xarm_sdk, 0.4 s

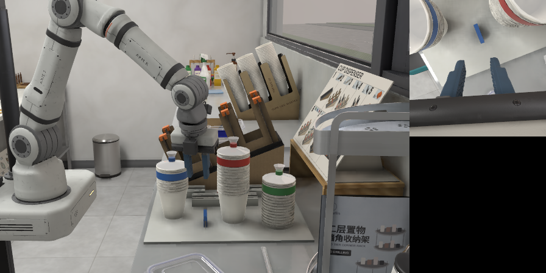R 530 -112 173, 6 20 -98, 97 -26 0, 34. Camera 602 -1214 573, -5 96 -26, 100 5 -1
arm.set_servo_cartesian([529.7, -112.3, 173.0, 179.8, -12.2, 75.1])
arm.set_gripper_position(262)

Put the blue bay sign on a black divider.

arm.set_servo_cartesian([532.8, -109.5, 143.8, 180.1, -12.0, 74.7])
